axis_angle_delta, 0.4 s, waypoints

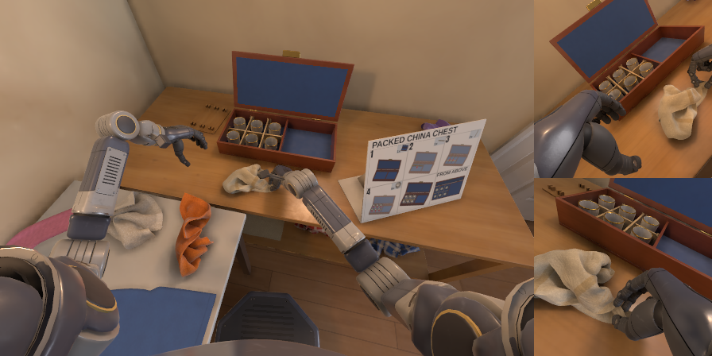R 547 7 807, 0 34 -94, 100 -1 0, 10, tips 15 34 124, 24 59 126, 6 60 125, -9 40 65, -21 39 58. L 556 267 963, 0 -19 -98, -88 46 -9, 67, tips 15 -6 125, 21 -88 126, 4 -88 126, -13 -89 121, -28 -90 109. Base. Head 3 55. Camera 106 5 1481, 58 3 -82, 5 -100 0

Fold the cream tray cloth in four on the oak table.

right position: 0.1 0.0 0.3; gripper: 2.1; thumb: 0.0 -0.6 0.0; index: 0.0 0.6 0.0; middle: 0.0 0.6 0.0; ring: 0.0 0.1 0.1; little: 0.0 0.0 0.1
left gripper: 6.7; thumb: 0.0 0.0 0.0; index: 0.0 0.0 0.0; middle: 0.0 0.0 0.0; ring: 0.0 0.0 0.0; little: 0.0 0.0 0.0
base: 0.0 0.0 0.0
